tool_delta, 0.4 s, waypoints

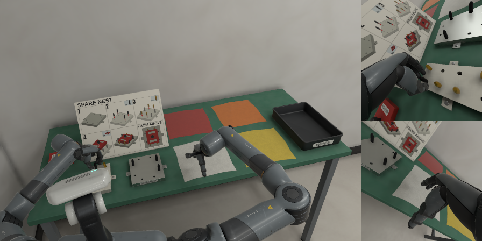R 38 858 887, 0 100 0, -19 0 98, 96, tips 17 -13 122, 29 106 123, 6 107 125, -18 107 121. L -454 913 969, 0 100 0, -52 0 -85, 24, tips 17 -27 123, 25 -67 125, 6 -67 124, -13 -40 67. Base. Camera 1778, -3 58 82, 100 6 0

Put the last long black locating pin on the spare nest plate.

R500500500500500501500 L500500500500501499486t500495500i499510500m500509500r500500500 B500500500
